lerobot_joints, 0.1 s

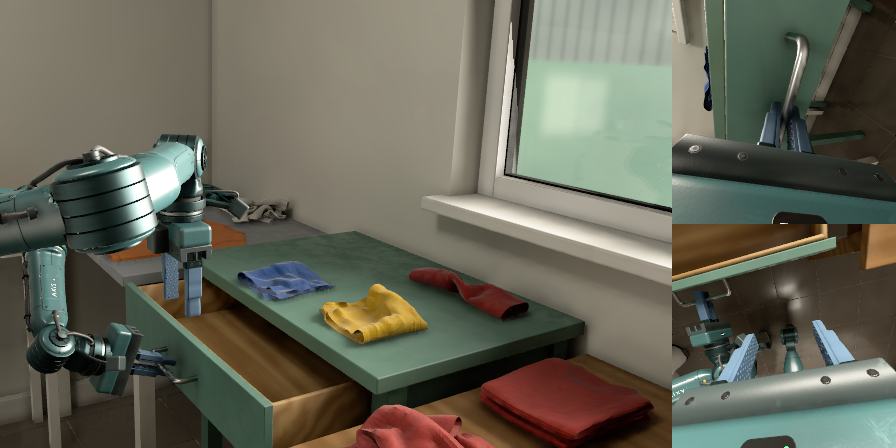R joints 109 42 -101 102 -76 89 58, 457 -179 930, 0 0 -100, 0 -100 0, 70. L joints 76 10 -125 100 0 -88 35, 509 26 726, 93 2 -36, -36 0 -93, 10. Torso joints 284. Base. Camera 82 -1105 1291, 55 80 -24, 83 -56 4
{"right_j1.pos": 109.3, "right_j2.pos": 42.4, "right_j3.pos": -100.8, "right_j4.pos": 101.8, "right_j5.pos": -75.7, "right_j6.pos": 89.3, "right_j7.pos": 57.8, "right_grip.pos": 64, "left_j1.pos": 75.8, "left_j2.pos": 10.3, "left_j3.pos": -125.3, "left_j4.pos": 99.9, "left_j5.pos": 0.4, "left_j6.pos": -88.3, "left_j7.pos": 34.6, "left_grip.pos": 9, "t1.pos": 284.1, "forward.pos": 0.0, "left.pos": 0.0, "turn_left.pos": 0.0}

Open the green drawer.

{"right_j1.pos": 109.3, "right_j2.pos": 42.5, "right_j3.pos": -100.8, "right_j4.pos": 101.9, "right_j5.pos": -75.8, "right_j6.pos": 89.3, "right_j7.pos": 57.8, "right_grip.pos": 64, "left_j1.pos": 75.4, "left_j2.pos": 10.0, "left_j3.pos": -125.4, "left_j4.pos": 101.3, "left_j5.pos": 0.4, "left_j6.pos": -89.8, "left_j7.pos": 34.4, "left_grip.pos": 0, "t1.pos": 284.2, "forward.pos": 0.2, "left.pos": 0.0, "turn_left.pos": 0.0}
